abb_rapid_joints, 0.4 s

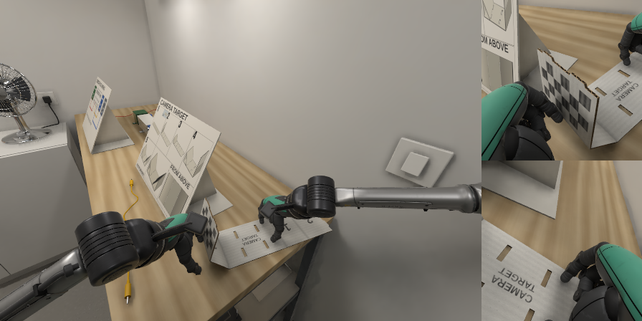R joints 112 66 -122 121 -126 44 -116, 494 -192 16, -2 9 -100, 99 16 0, 30, tips 15 18 123, 15 83 125, 6 44 73, -10 41 65, -21 39 59. L joints 49 38 -54 130 34 -80 70, 428 -4 67, -3 -36 -93, -99 14 -2, 37, tips 15 -11 125, 14 -82 125, 6 -44 75, -10 -40 66, -22 -39 59. Torso joints 231. Base. Camera 152 -20 456, 83 -21 -51, -23 -97 3
T_ROB_R: MoveAbsJ [112.5,65.5,-122.0,120.6,-126.2,44.4,-115.5], vmax, fine, tool0;
T_ROB_R: g_MoveTo 30.2;
T_ROB_R: Set_thumb [14.7,18.0,123.5];
T_ROB_R: Set_index [14.8,82.9,124.6];
T_ROB_R: Set_middle [6.2,43.5,73.1];
T_ROB_R: Set_ring [-9.9,40.6,64.7];
T_ROB_R: Set_little [-21.3,39.4,58.8];
T_ROB_L: MoveAbsJ [49.4,37.5,-53.9,130.0,34.2,-80.0,69.5], vmax, fine, tool0;
T_ROB_L: g_MoveTo 37.0;
T_ROB_L: Set_thumb [14.6,-10.8,124.7];
T_ROB_L: Set_index [14.2,-82.1,124.9];
T_ROB_L: Set_middle [6.0,-43.6,74.6];
T_ROB_L: Set_ring [-9.8,-39.9,65.9];
T_ROB_L: Set_little [-21.6,-38.9,59.5];
Set_torso [230.6];
Set_base [0.0,0.0,0.0];

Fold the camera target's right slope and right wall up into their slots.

T_ROB_R: MoveAbsJ [111.4,65.1,-122.6,119.9,-126.3,43.8,-115.4], vmax, fine, tool0;
T_ROB_R: g_MoveTo 35.5;
T_ROB_R: Set_thumb [15.4,12.2,124.0];
T_ROB_R: Set_index [15.2,81.8,125.0];
T_ROB_R: Set_middle [6.2,43.6,73.2];
T_ROB_R: Set_little [-21.0,39.4,59.0];
T_ROB_L: MoveAbsJ [57.5,31.7,-58.7,125.1,36.2,-80.9,55.6], vmax, fine, tool0;
T_ROB_L: g_MoveTo 38.5;
T_ROB_L: Set_thumb [14.6,-9.8,124.7];
T_ROB_L: Set_index [16.5,-84.0,126.1];
T_ROB_L: Set_middle [6.0,-43.6,74.7];
T_ROB_L: Set_ring [-9.8,-40.7,66.2];
T_ROB_L: Set_little [-21.5,-38.9,59.4];
